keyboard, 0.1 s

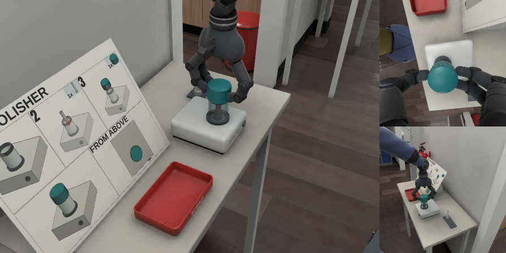R 69 573 837, -1 100 0, -77 0 64, 49, tips 0 -38 164, 15 34 160, -15 34 160. Camera 1566, 0 63 78, 100 0 0

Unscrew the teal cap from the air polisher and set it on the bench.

> e2 x15 thumb 0 -3 1 index 0 3 1 middle 0 2 1
